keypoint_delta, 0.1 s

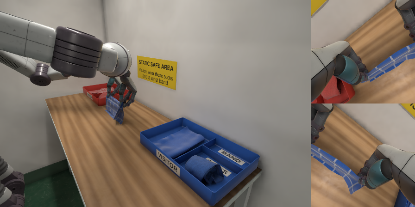R -189 362 935, -34 90 -28, 68 44 59, 0, tips 20 47 153, 31 61 154, 5 59 154. L -304 361 1096, -38 90 -23, -76 -44 -48, 0, tips 21 -46 154, 30 -62 155, 5 -58 153. Base. Camera 477, 0 36 93, 100 -1 0

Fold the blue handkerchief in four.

R501505501497498495503502501t505533486i497479490m501491495 L501505501t504465484i498522490m502507496 B500500500
